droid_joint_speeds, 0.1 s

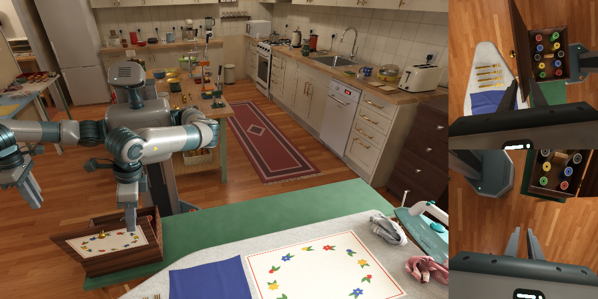R joints 143 63 -121 119 -63 94 -40, 455 -367 1036, 0 1 -100, 100 1 0, 20. L joints 107 5 -77 53 103 -104 -37, 697 -28 1088, -3 -17 -99, -100 1 3, 32. Torso joints 575. Base. Camera 1237 111 1633, -81 22 -54, 28 96 -3

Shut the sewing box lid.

[0.00, 0.00, 0.00, 0.00, 0.00, 0.00, 0.00, 0.85, 0.01, 0.10, 0.03, 0.27, 0.00, 0.03, 0.12, 0.81, 0.000, 0.000, 0.000, 0.00]
